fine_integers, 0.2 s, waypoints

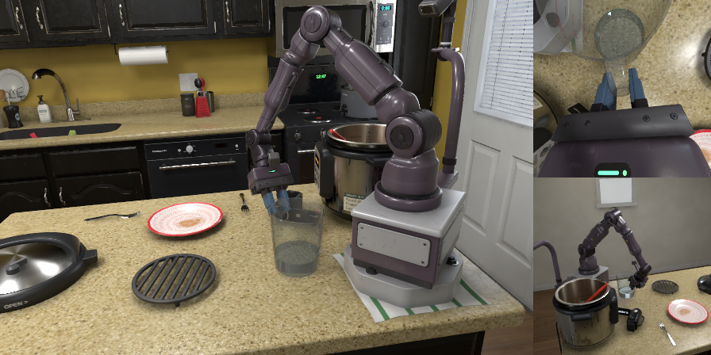R 278 62 1026, -51 30 -80, 50 87 0, 22. Camera -214 749 1420, 57 -75 -35, -80 -59 -4
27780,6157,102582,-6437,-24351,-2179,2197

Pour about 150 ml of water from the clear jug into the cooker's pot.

26784,6726,105540,-6678,-25168,-1856,29
